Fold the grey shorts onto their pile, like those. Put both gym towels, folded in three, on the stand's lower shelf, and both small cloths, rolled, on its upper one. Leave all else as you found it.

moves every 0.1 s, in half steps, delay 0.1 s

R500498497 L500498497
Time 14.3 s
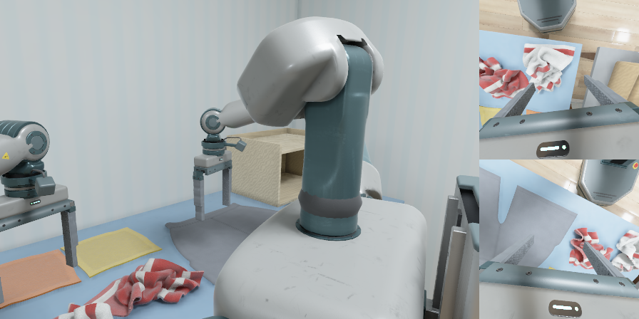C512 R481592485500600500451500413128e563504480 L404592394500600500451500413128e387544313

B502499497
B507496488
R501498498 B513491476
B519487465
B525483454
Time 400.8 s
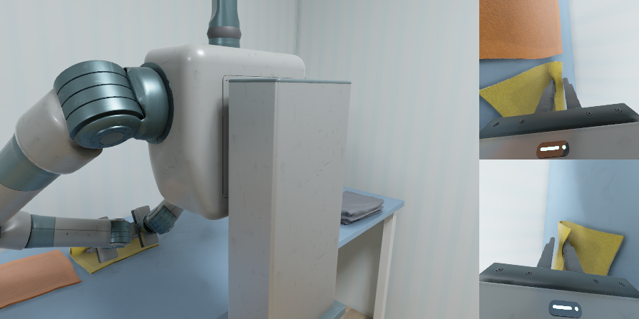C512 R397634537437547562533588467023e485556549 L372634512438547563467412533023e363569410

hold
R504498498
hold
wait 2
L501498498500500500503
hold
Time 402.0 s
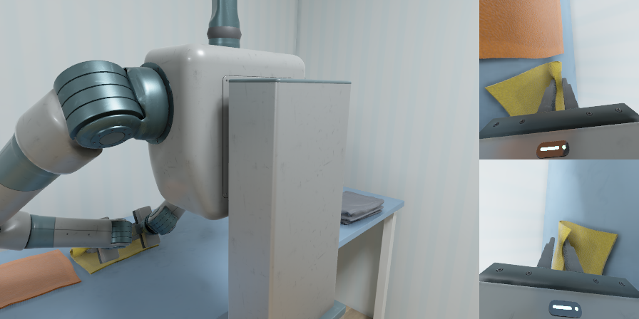C512 R398634536437547562533588467017e485557549 L373634511438547563467412534017e363570410

R487504510509500507500e487510487 L490502513510498510500
R487502513508500506500 L489500514507500508500
R484500513505500504497 L486500514505500504500
R486498514503500502496 L486500514
R486498514 L485498516502500501500
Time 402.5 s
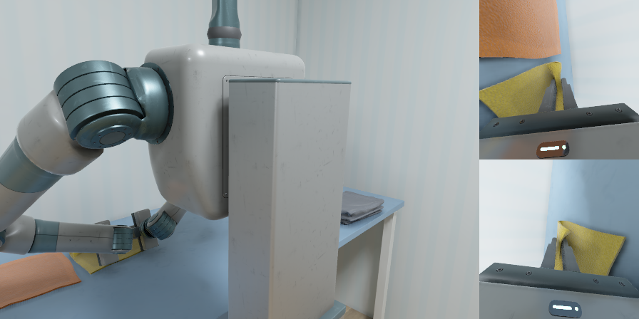C512 R395635538436541565529591471014e484558548 L371635513435541564471409529014e365572411

R488498516502500501503 L488496516502500501500
R486498517 L488498516
R485498516 L486498514502500501500
R485498516 L485498516
R486498514 L486498514e498492512
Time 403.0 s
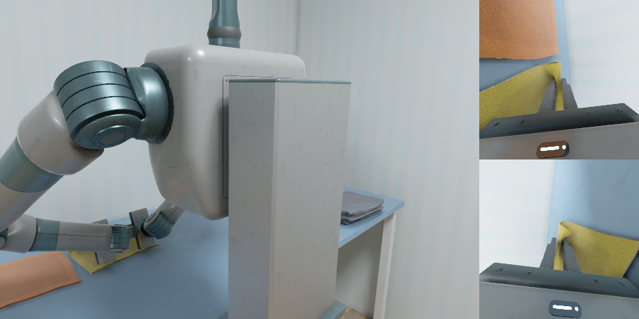C512 R392635542435540565529592472016e483558548 L368635517435540565472408528014e365571412

R491498508 L490498510e498492512
hold
hold
hold
R504498498500500503500 L504498495
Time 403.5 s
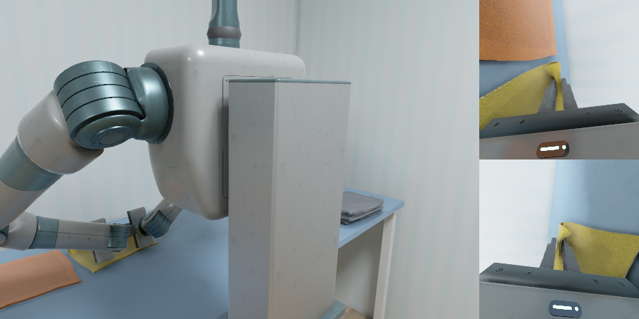C512 R390635544435540565529592472016e482557548 L366635519435539565472408527014e365570414

R507498495 L506498492
R509498492 L510498490
R510498490 L510498490
R510498490 L510498490
R510500490e497502498 L509500489
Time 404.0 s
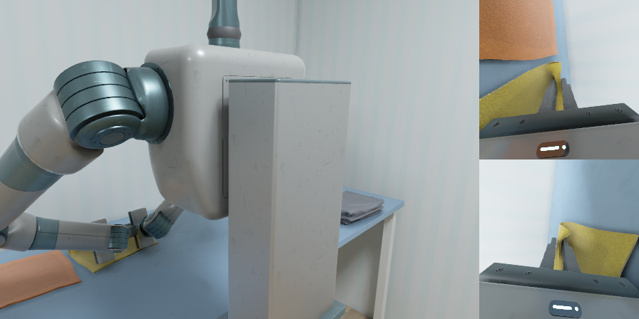C512 R391635543435539565528592472016e483558548 L367635518435539565472408527014e365571413

R510500490502500501500e495502496 L510500490
R509498492 L510498490499502502500
R508498493 L508498493
hold
hold
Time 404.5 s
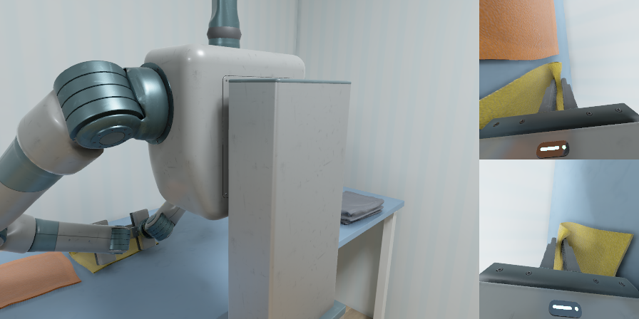C512 R393635541435538565527592473016e483558547 L368635516435539565473408528014e365571412

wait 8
R501496498498500499504 L500496500500500500506
R500494500498502499508 L500494500501500498510
R500494500 L500492500
R500496500497500498504 L500496500500498497504
R500494500 L499494502
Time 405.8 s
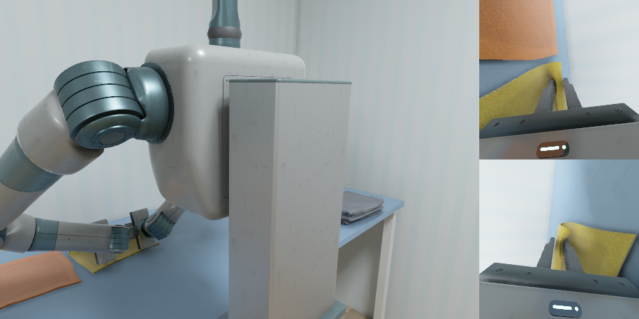C512 R393634541435539566527592472024e483558547 L368634516435539565472408528024e365571412

R500494500497500498500 L499494502
L500494500498500499500
hold
hold
hold
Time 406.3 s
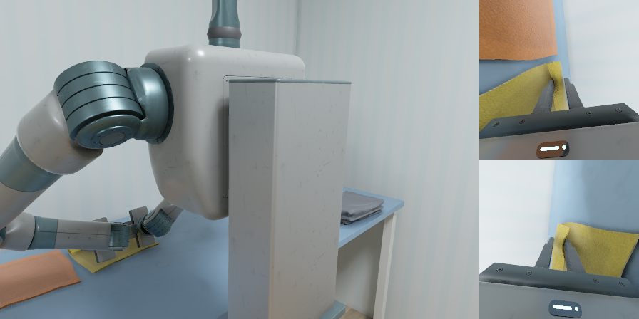C512 R393634541436541565528591471028e483557548 L368634516435540565471409528028e364570412

hold
hold
L500498500
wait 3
R506498505 L497498495
R511498509 L493498489
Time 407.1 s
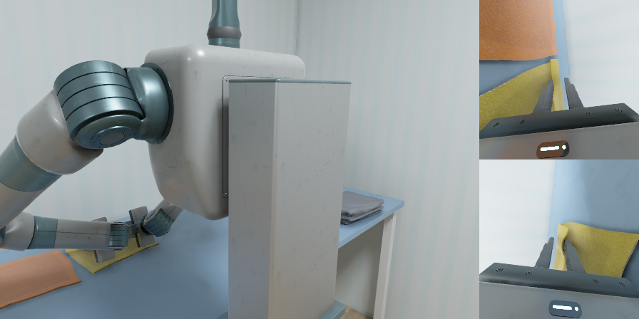C512 R393634541436541565528591471028e483557548 L368633516435540565471409528028e364570412

R516498512 L488498486
R517498514 L487498484
R517498514 L485498483
R517498514 L487498482e489490488
R517498514 L487498482
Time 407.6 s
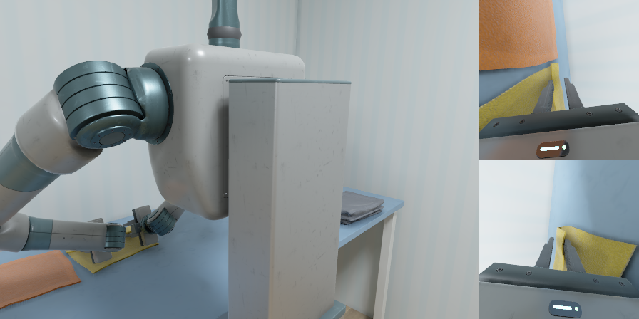C512 R395634544436541565528591471028e486556550 L365633514435540565471409528028e363570409

R517498514 L487498484
R517498514 L485498483
R516498512e508490509 L487498484
R513498510 L490498487
hold
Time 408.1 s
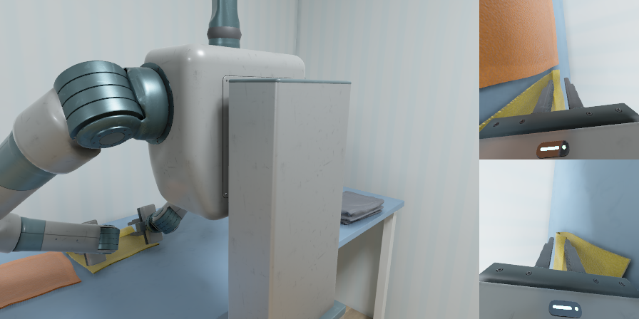C512 R398634547436541565528591471028e489555552 L362633511435540565471409528028e361568406

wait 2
R501498498
hold
R505494497497500495500 L502494494495500496500
R513490493488500486500 L506488487487500487500
R517484491479498478504 L505484484478500480504
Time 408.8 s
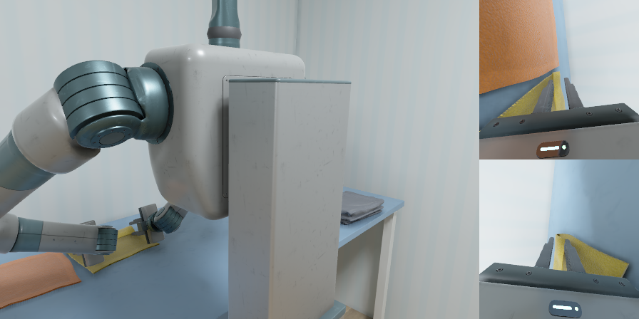C512 R399634548436542565529591470028e489554553 L362633510436541565471409529028e360567405

R515482494473498473500 L506484487473500473500
R510486497471500472503 L503486493470500471500e469440513
R503488500470500471500 L501488498471500469503e469436519
R499488502468500469500 L499488502468500469506
R499488502469500468500e483424518 L499488502469500468500
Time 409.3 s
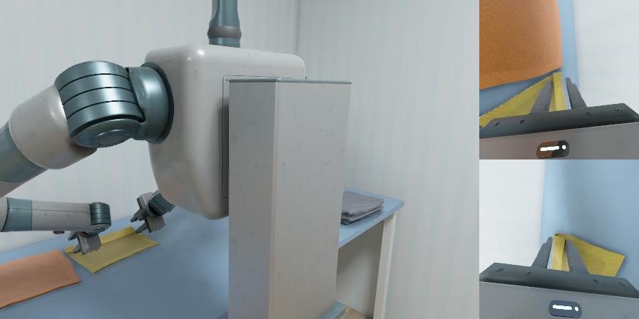C512 R401631547445563555544578456035e491543558 L362631508445562555456422544035e354558406

R498488503468500469505 L498488503468500469500
R496488502468500469500 L498490503469500468500
R495492503468500469503 L496492505469500468505
R493496505468500469500 L494496508469500468500
R491502508468500469503 L493500509468500469503
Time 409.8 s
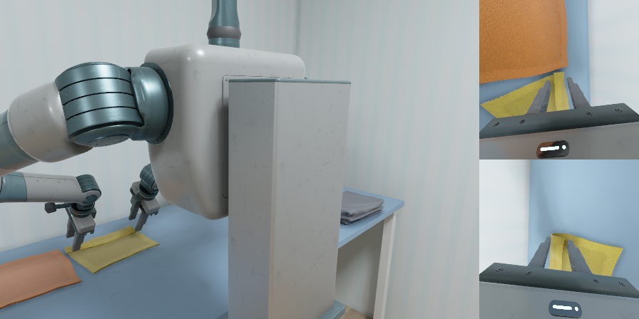C512 R400629548462584539559555441043e488529561 L361629509461584539441445559043e350545411

R490502510468500469500 L491504511468500469500
R488502511468500469503 L491504511469500468503
R490504510468500469500 L490504513469500468500
R490504510468500469503 L491502511469500468503
R488502508468500469500 L491502511469500468500
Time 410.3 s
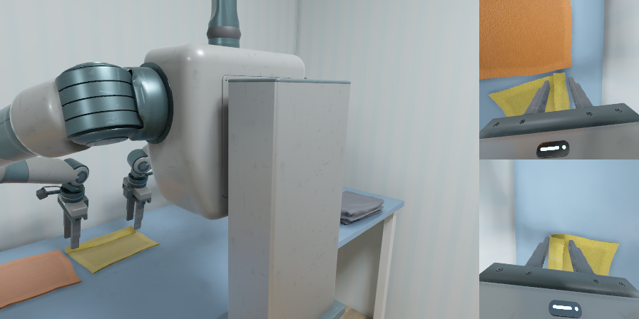C512 R398630551482597519568526432049e481523559 L359631511481597518432474568049e351539420

R491500505474500474500e449518467 L494500511474500474500
R496500499484500485500
R500498497492500494500
hold
L502496497500500500500
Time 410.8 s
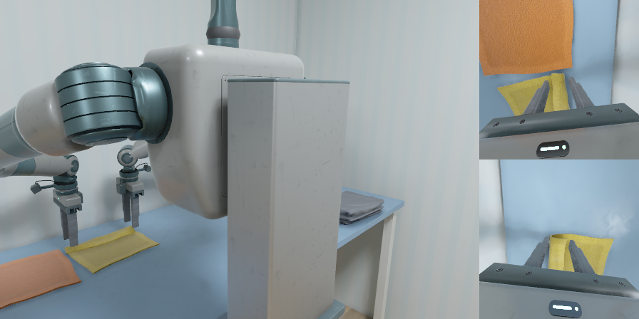C512 R396631552498600503571503429052e474524555 L357631513497600502430496571052e356538430

hold
hold
R500506497500500500503 L500506497
R498514496500500500506 L501514496
R498520496 L501520496
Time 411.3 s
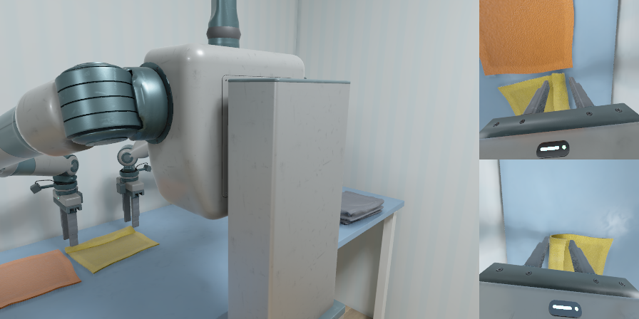C512 R396631552498600502571503429055e474525555 L357631513497600502430497571052e356538430

R497522498500500500503 L502522497500500500497
R496522499 L502522497
R498522499 L502522497500500497500
R500522497 L502522497
R501520498 L502520497e510510510
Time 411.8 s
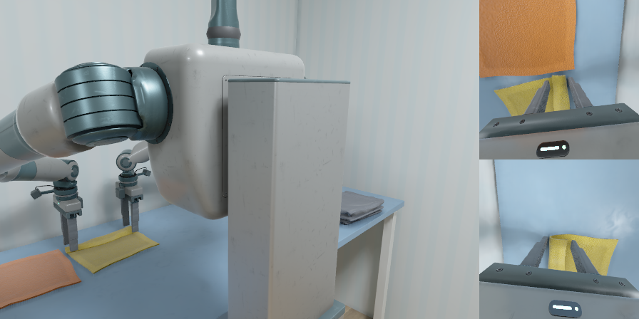C512 R395636552498600502571503429061e472529553 L357636513498600502430497571049e357541430

R501514498501500498500 L502514497
hold
hold
hold
R501498498500500500495 L501498498502500501497
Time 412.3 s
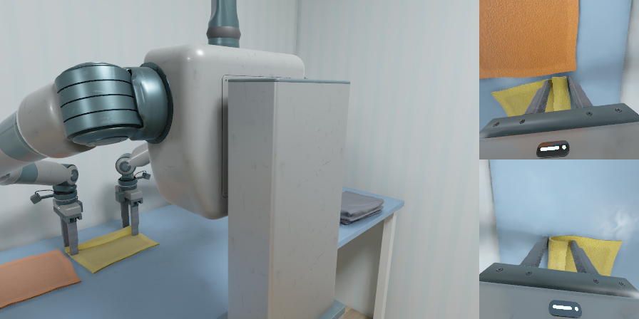C512 R395639552499600502571503429061e471531552 L357639512499600502430498571049e357542430

R501498498500500500491 L500498500500500503493
hold
R501498498499500502495 L501498498500500500496
hold
R504498498499500502495 L501498498500500500496
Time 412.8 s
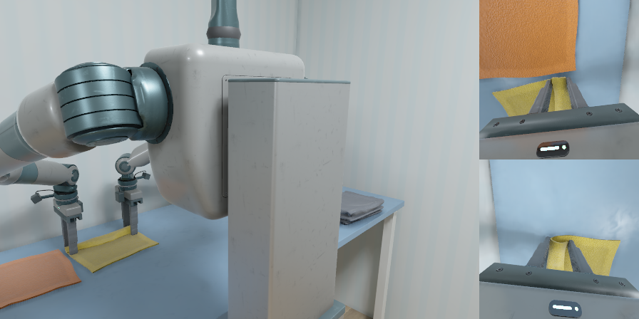C512 R395639552499600502571502429047e471531552 L357639512498600502430497571038e357542431

hold
R504498498502500501496 L501498498499500502496
hold
R503498500500500500495 L503498500500500500496
L501496498
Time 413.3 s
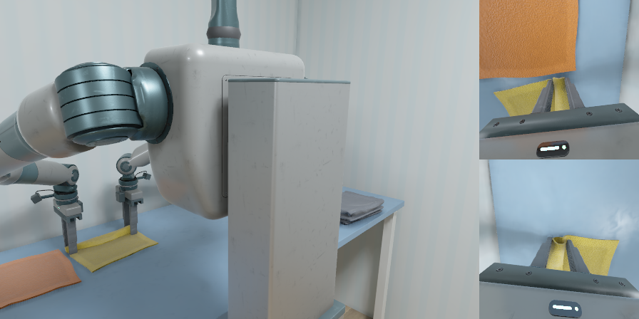C512 R395639551498600502571503429038e472531552 L357639512498600502429497571030e358542431

R501496498500502500495 L503496500500500500497
L501496498
R501494498500500500496 L501494498502500501497
R503494500
R503492500 L502494497
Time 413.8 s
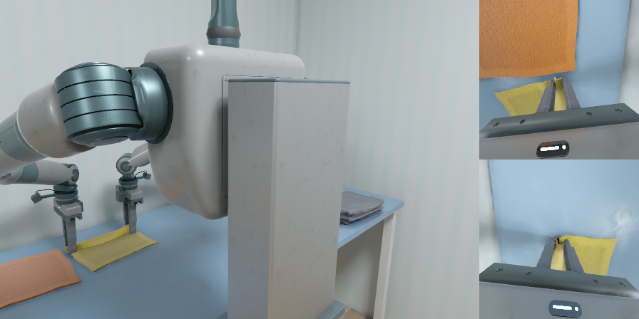C512 R395639552498600502570503429024e472531552 L357639513498600502429497571020e358542431

hold
hold
hold
R501498498502500501495 L501498498500500500496
hold
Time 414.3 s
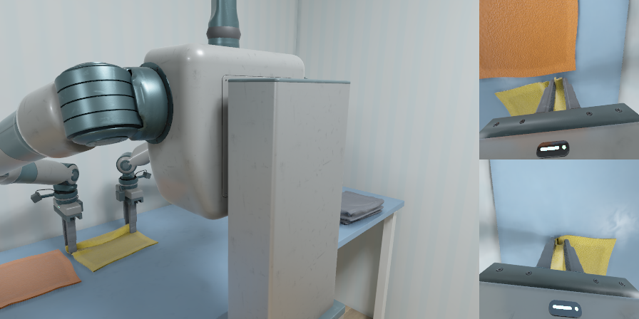C512 R395638552498600501571502429024e472530552 L357638512498600502429497571020e357542430

L501496498500500500497
L503496500500500500492
hold
L503498500500500500509
L501498498
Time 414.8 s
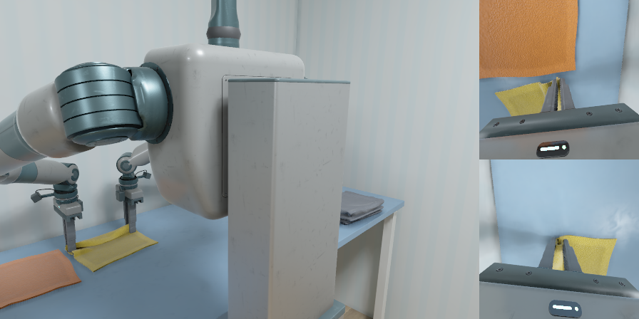C512 R395638552498600502571503429019e472530553 L357638512498600502429497571007e357542430

hold
hold
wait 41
R501496498500500500495 L501498498500500500496
L501496498
R501496498500500500495
